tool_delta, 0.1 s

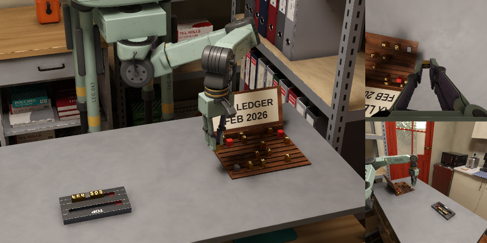R 92 884 1388, 1 100 1, -88 1 -47, 16. Base. Camera 998, 0 51 86, 100 0 0

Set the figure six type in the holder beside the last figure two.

R496548499499500535496
